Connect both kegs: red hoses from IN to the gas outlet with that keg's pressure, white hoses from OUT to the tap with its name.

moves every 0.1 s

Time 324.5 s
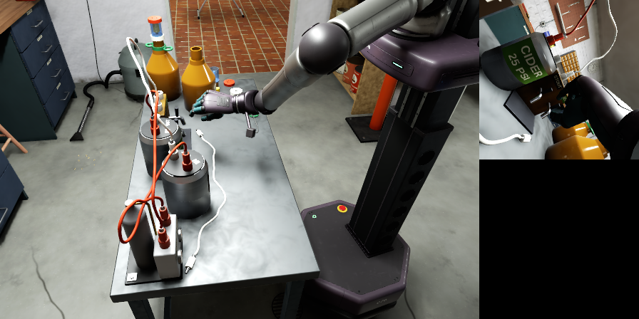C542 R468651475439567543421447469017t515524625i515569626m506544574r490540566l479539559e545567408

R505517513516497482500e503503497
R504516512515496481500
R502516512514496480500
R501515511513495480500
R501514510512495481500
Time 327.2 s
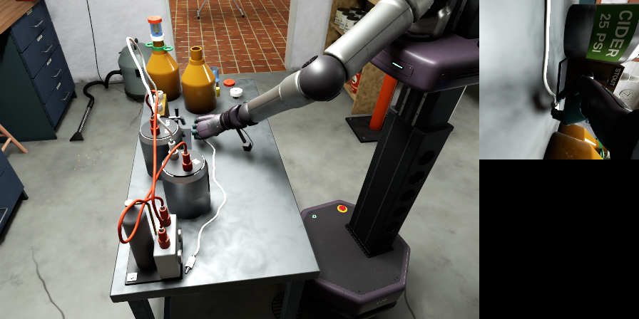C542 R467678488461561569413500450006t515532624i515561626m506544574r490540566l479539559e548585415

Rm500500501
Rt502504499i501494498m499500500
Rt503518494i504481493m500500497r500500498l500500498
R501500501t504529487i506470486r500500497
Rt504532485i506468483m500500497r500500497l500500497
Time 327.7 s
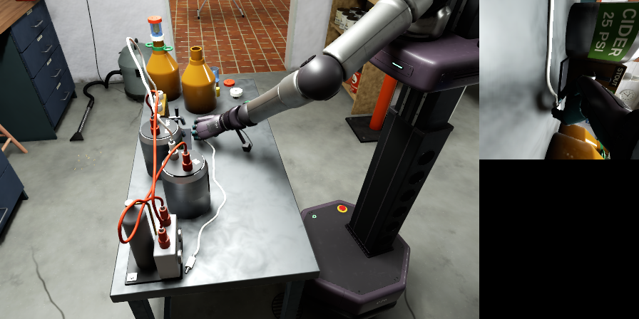C542 R466679488461561569413500450004t515533624i517560625m506543572r490540564l479540558e547585415

Rt504532485i505467483m500500497r500500497
Rm500500497r500500497l501501498
Ri506467483m500500497r500500497l501501498
Rm500500497r500500497l500501498
hold
Rt506531486m500500497r500501497l500500498
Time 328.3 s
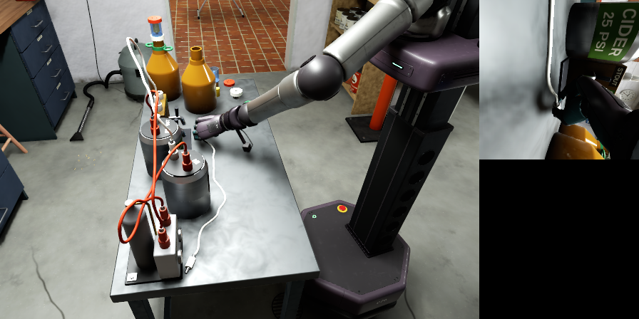C542 R467679488461561569413500450003t514534623i516560625m506544567r490540559l479541553e547586415

hold
R503496502499502501500m500500497l500501498
R507489503496505504500
R515478506493508507500m500501498r499501499
R526469510490511510500
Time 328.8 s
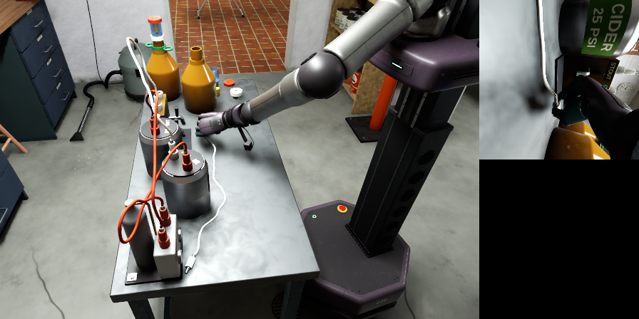C542 R469675489462563568411493456004t514534624i516560625m506544563r490541556l478542551e547583414

R537463515488512512500
R546461520487513512500t505531485r500502499
R552461524487512512500
R555463527488511511500e495481497
R556465529489510510500e494487502
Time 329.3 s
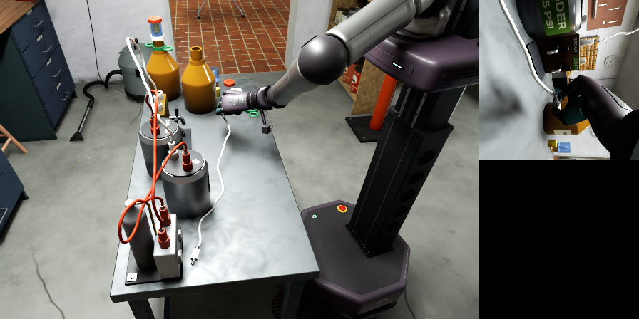C542 R489659497462568562408471475004t514534623i516560625m506545563r490543556l478542551e545573410

R556465530489510510500e492490507
R556466532489509509500e489493513
R555467533489508509500e486497520
R555468534488508509500e485502525
R554468535488508509500
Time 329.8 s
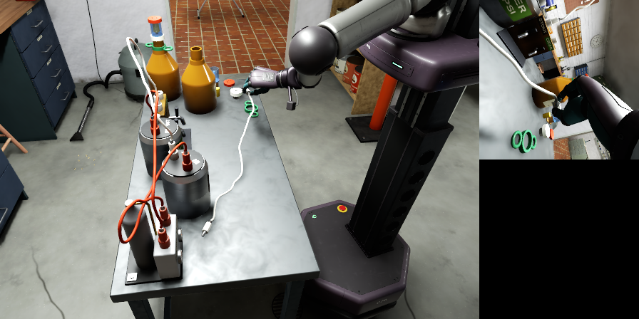C542 R512646510460573555410456492004t514534623i516560625m506545563r490543556l478542551e541570416

R553467536488508510500
R551466538487508510500
R550465540486508510500
R548463541485508511500e484515558
R542463541484508511500
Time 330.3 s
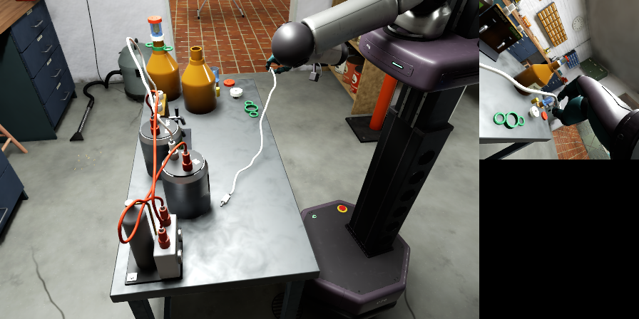C542 R533631526455576546418444512004t514534623i516560625m506545563r490543556l478542551e533574434

R533463539482508512500
R520464534481508512500
R506466527480508512500t507531486
R488470516480507511500
R470473506480507510500e491457498
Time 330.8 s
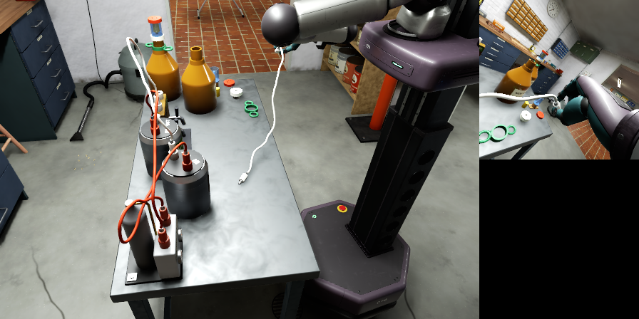C542 R536617538446579529431439537004t515534624i516560625m506545563r490543556l478542551e528570455

R454478495480506509500
R444483485482506507500
R439488478483505506500
R438492473485504504500e507447456
R438495471487503503500e511456459
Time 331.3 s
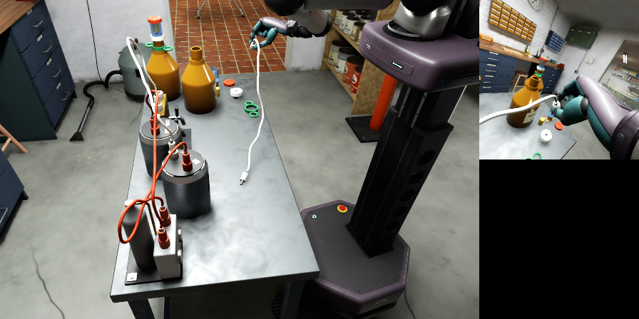C542 R512611530440579513440445557004t515534624i516560625m506545563r490543556l478542551e527548443

R439497470488503503500e513462463
R439498469488503502500e514463469
R439499468489503502500e514466474
R439501467489502501500e513470478
R439502466489502500500e512475483
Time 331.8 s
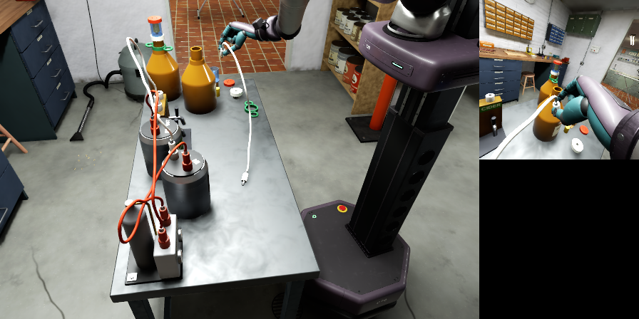C542 R486611516438579502443454568004t515534624i516560625m506545563r490543556l478542551e532533430

R440503466489502500500e510479488
R440504466489502499500e508482492
R441504466489502499500e505485498
R440505466488502498500e502488504
R440507467487502497500e499489510
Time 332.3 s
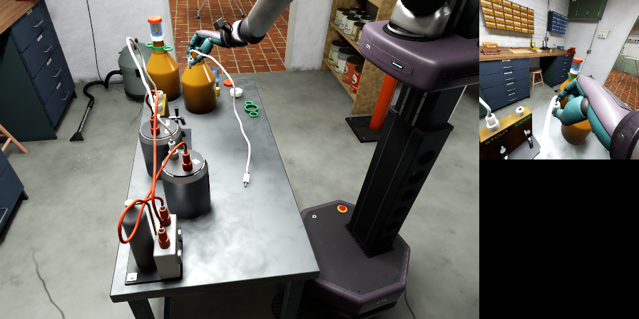C542 R460614501440579490444467576004t515534624i516560625m506545563r490543556l478542551e535525427

R440510468486502496500e496491518
R444513472484502494500e492490532
R450517476482502492500e489488549
R461517484483502491500
R474514492486502491500
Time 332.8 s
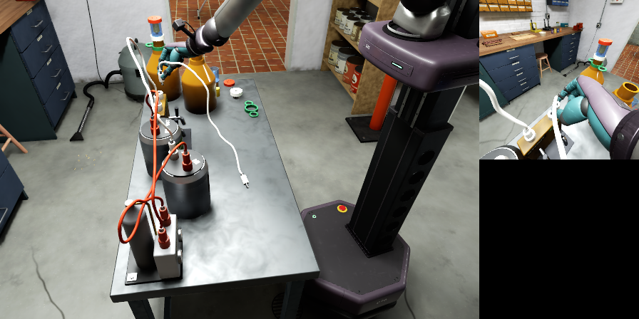C542 R438621489447580473445492583004t515534624i516560625m506545563r490543556l478542551e532521442

R487509497490501493500
hold
hold
hold
hold
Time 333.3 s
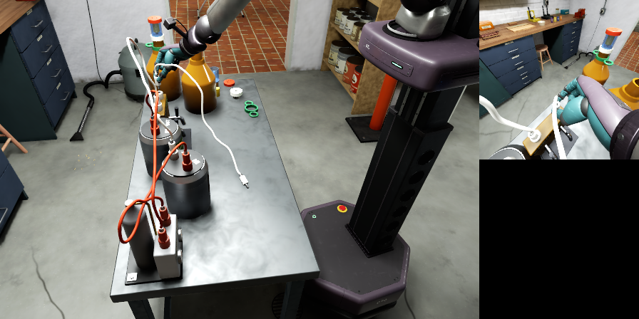C542 R436622488451581468445500584004t515534624i516560625m506545563r490543556l478542551e531518453

hold
hold
hold
hold
hold
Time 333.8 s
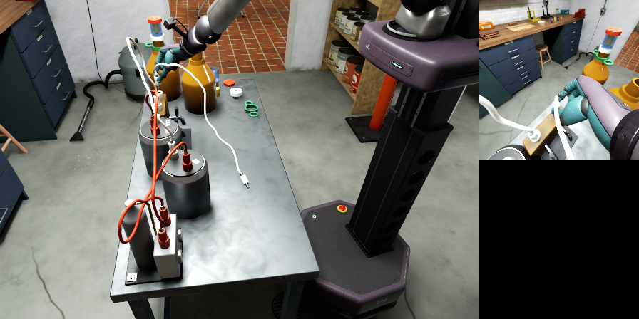C542 R436622489451581468445500584004t515534624i516560625m506545563r490543556l478542551e531518453

hold
hold
hold
R501501500
R500503499501500501500
R500506499
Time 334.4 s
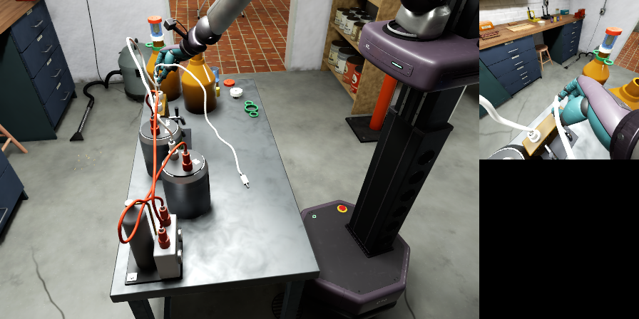C542 R436623489451581468445500584004t515534624i516560625m506545563r490543556l478542551e531519453

R500508499
R501510500
R501511501
hold
R501504500
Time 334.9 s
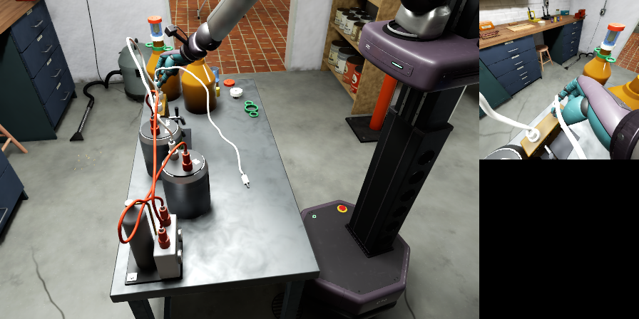C542 R436627488450581468445499584004t516534624i517560625m506545563r490543556l478542551e530523451

hold
hold
hold
hold
hold
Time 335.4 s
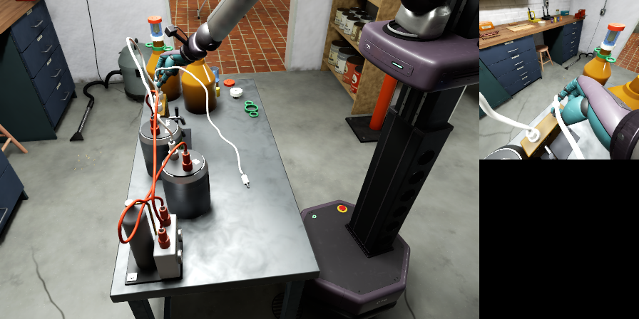C542 R436627488450581468445499584004t517534624i517560625m506545563r490543555l478542551e530523451

hold
R502502500500500500500t503531485
R502502500499500501500
R503505500
R503507500
R503511500501500501500
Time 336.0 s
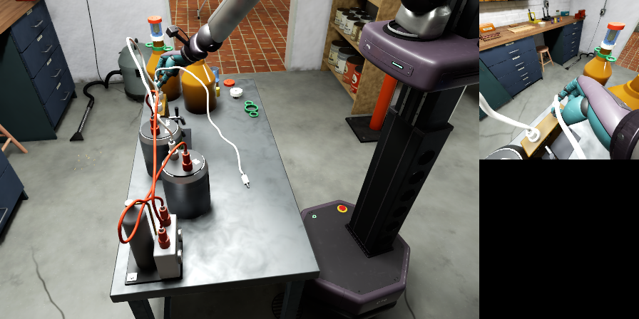C542 R436628488449580468445499584004t516534624i517560625m506545563r490543555l478542551e530524451

R502513499503500501500
R502512498504500502500
R502513497504500502500
R503514497504500501500
R503514497503500501500
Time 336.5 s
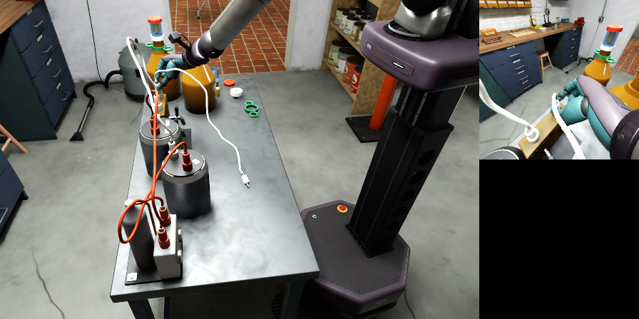C542 R436629488445579472445492583003t518534623i517560625m506545563r490543556l478542551e529529444

R504515497503500500500
R504516496
hold
R503512495501500499500
R502509498499500498500
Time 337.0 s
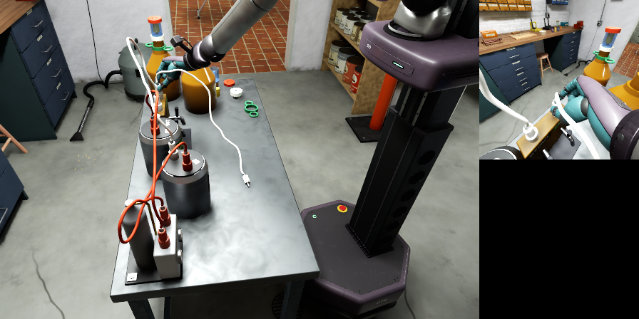C542 R436630488444579474446489583003t519535623i517561625m506545563r490543555l478542551e529532440

R501505500497500496500
R500501502494500495500
R500498502494500494500
R500496502495500496500
R501495501497500497500t501523491i504474489
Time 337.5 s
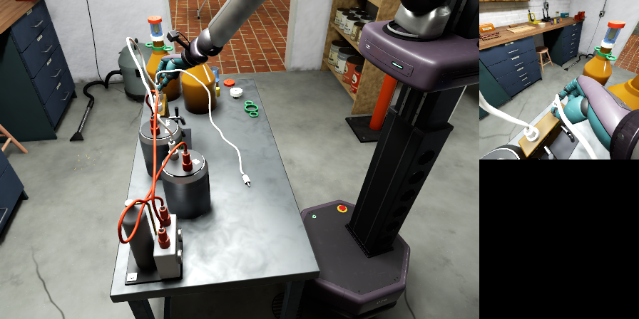C542 R436630488449580469445497584004t517534623i516560625m506545563r490543555l478542551e529527448

R501496500498500499500t501509497i501491497
R502498500t502500500i501501500
R502499500t502498499i501504500
R502500500t501496500i500505500
Rt499489500i499511500m500499505r500498504l501498502
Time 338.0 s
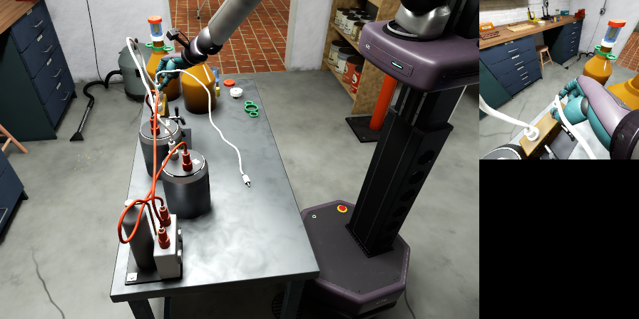C542 R436629488449580468445499584010t517530623i516566625m506545563r490543556l478542551e529525450

Ri499509500m500499506l500499503
R503496501t498493501i499505500m500500507r500498507l500498506
R506491502m500500506r500500504l500500504
R510483505m500500505r500500502l500500502e505484502
R513478507m500500502r500500502l501500502e507479504
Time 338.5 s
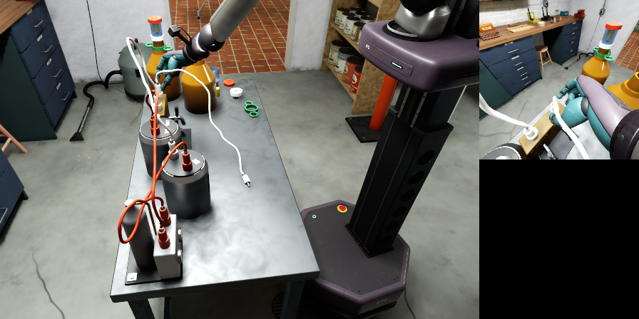C542 R438626489449580468445499584023t515521624i515573626m506544573r490541562l478540557e530523450

R511482507m500500502e506482504
Rr500500502e503490503
R503497501r500500502l500500501
hold
Rl500499501
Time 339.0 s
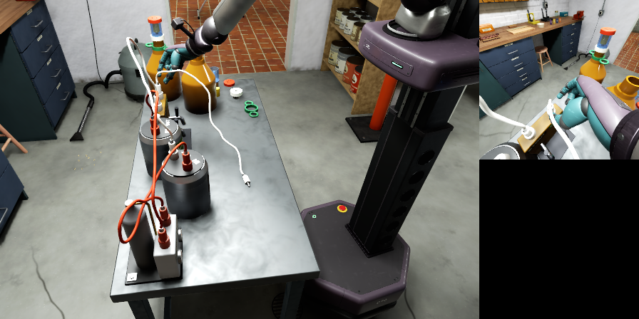C542 R440623490449580468445499584022t515521624i515573626m506544574r490541565l478540559e531518451

hold
hold
R508492503498497503500
R517485504497494507500
R531480503496490512500e507482511
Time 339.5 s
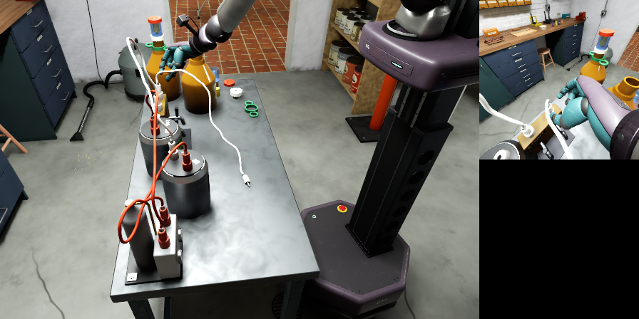C542 R443620491447577465442498582022t515521624i515573626m506544574r490541566l478539560e532516453

R543480496496487514500e507483509
R553485488496484514500e506487507
R559492479497482513500
R560501472499481511500
R558509467501481509500
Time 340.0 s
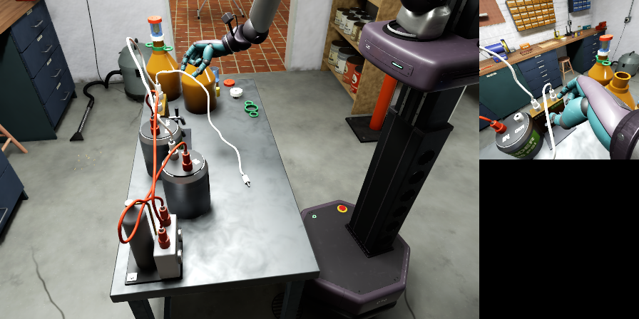C542 R465616484444565449426488566022t515521624i515573626m506544574r490541566l478539560e534511456

R554517464502481507500
R551523461502481505500e489525495
R547528460503480503500e488530492
R543532459504479502500e488534489
R539536459504479500500e489536488
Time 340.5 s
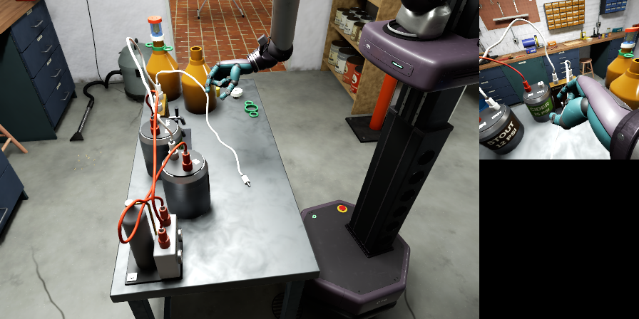C542 R485626467456565438412481542022t515521624i515573626m506544574r490541566l478539560e530520453

R535539459505479499500
R531541460505478497500
R527542461505477496500
R523542464505477495500
R520541467505478494500e499534478
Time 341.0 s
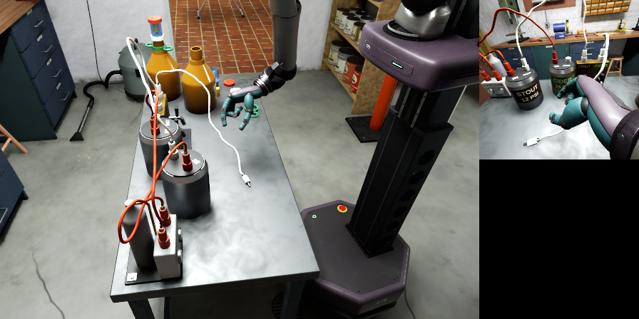C542 R498644451480571433402483511022t515521624i515573626m506544574r490541566l478539560e527535447

R516539471506478493500e501530477
R513536474506478492500
R510532477505479492500
R509528481505480492500
R507523485504483492500
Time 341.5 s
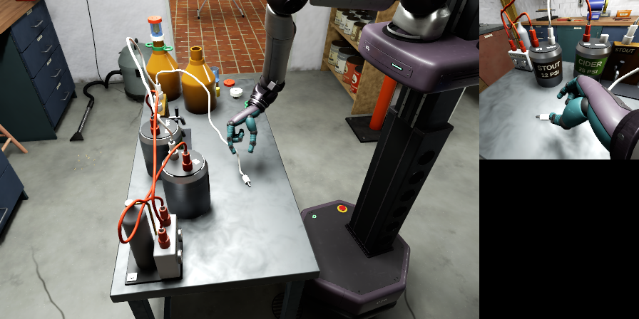C542 R504659440509577437402495480022t515521624i515573626m506544574r490541566l478539560e528546439

R505516490503486494500
R503509495502492496500
R502504498501496498500
hold
hold
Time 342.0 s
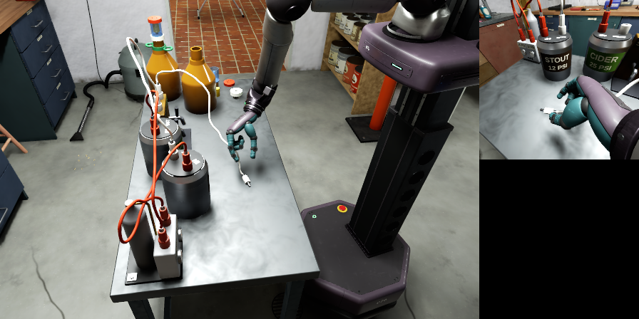C542 R505662438519578440405500470022t515521624i515573626m506544574r490541566l478539560e528549437

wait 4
R500511495501496501500
R499523489503493501500
R500533486503492501500
R501533486503494501500t500506500i500493500e504529493
R503531489t500504499i500496499
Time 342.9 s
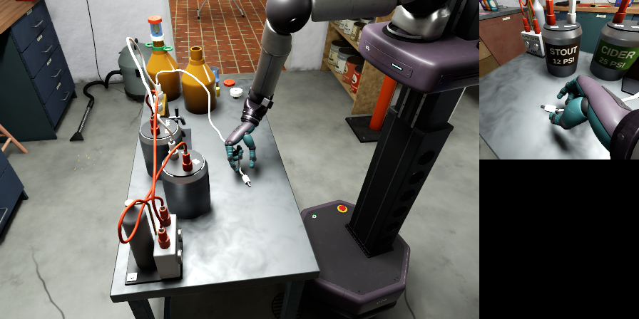C542 R505671434523580444407500463020t515522624i515571626m506544574r490541566l478539560e529556435

R504526492501498501500t501515497i502485497m500500498r500500498l501501498
R503518495t500504500i500495500m500500501r500499500l501500500
Rm500500501
Rt499495501r500500501l500500501
Rt501512497i502487496m500500498r500501499l500500499
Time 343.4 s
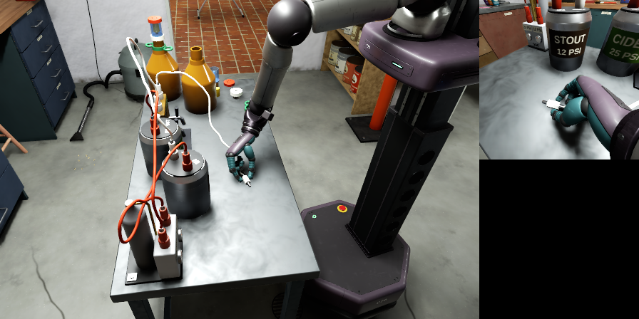C542 R506679432523580445408500461009t515529624i515563625m507543574r490540566l479539559e530562435

Rt502526491i504474490m500500497r500500497l500500497
Rt504533486i506470485m500500497r500500497
Rt503525490i502477489m500500497r500500497l501501497
Rt502517495i498484494m500500497r500500497
Rt502514496i502487496m500500497r500500497l501501498
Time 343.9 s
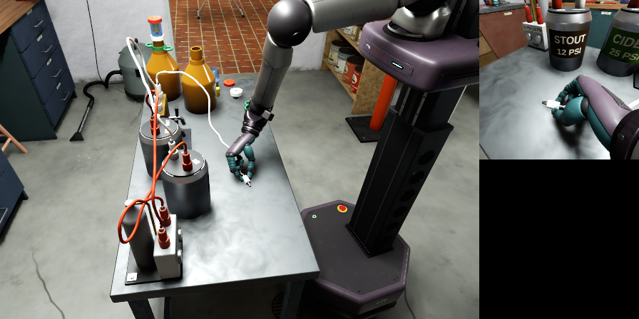C542 R506679432523580445408500461004t515533624i516559624m507544570r490540561l479540555e530562435

Rm500500497r500500497l500500498
Ri502486495m500500497l500500498
Rt501515495i501484494m500500497r500501497l500500498
hold
Rm500500497l500501498
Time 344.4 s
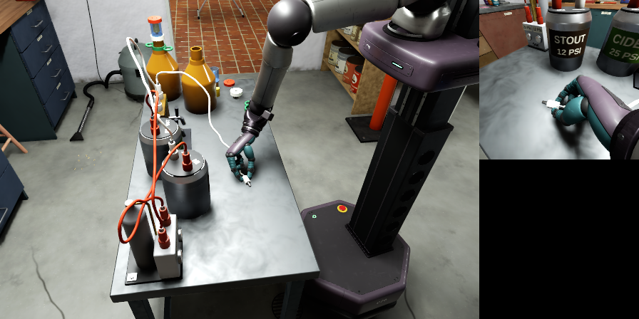C542 R506678432523580445408500461005t515533624i516560625m507544565r490541557l479540552e530562435

R500500501
Rm500501498r499501499l500501499
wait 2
R500492501500499505500r500502499l500501500
R500483502500498510500t502519494i504481493
R497471504500497516500t502517495i503483494
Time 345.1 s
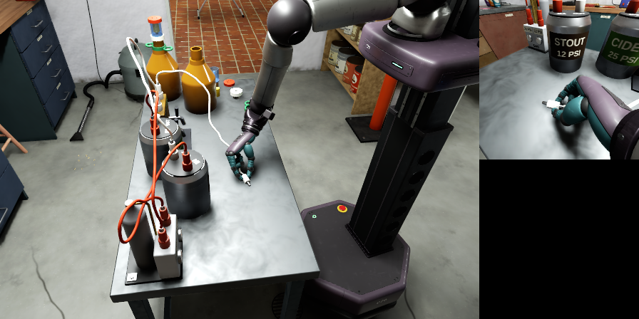C542 R506677432520581445408496460005t515533624i516560625m507545563r490543556l478542551e530561435

R495463506501496520500t502515496i502485495
R491459508501495522500t502515495e499479497
R488458509502495523500e500480496
R485459510502495524500t502517494i503483493
R483460510503495524500t503520493i504479492
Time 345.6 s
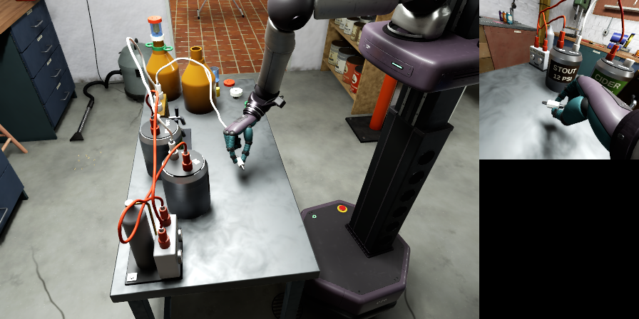C542 R501661436498585448416470454005t515533624i516560625m507545563r490543556l478542551e529552433

R481461511503496524500t503524491i505476490
R479463511504496523500t503527489i504474488
R478465511505496523500t504530487i506471486
R476466511506496523500t504533484i506468483
R475468512506497524500i506468483e500492501
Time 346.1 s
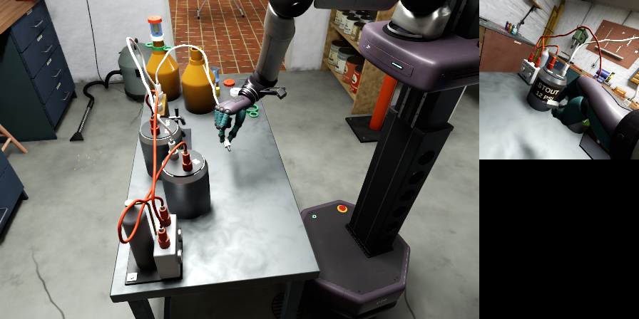C542 R491645440472583452434447447004t515533624i516560625m507545563r490543556l478542551e529545434

R473469512507497523500t504530487i506471485e500495501
R472471511508497523500t503521492i504478490m500501499l500500499e500497501
R470473510508497523500t502514495i503485494e500496501
R469475510509498522500e500498501
R469476510510498522500i503485495l501500500
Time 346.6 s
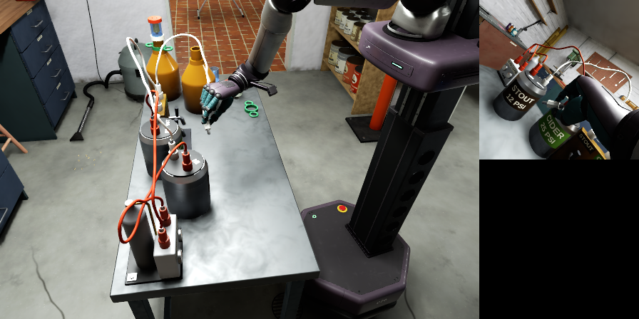C542 R477633445447574460457435438005t515533624i516560625m507546562r490544555l478542550e529543434

R468478510512498521500m500500501
R467480510513497521500
R466483509514497520500
R466484509516497519500
R467487508517497517500
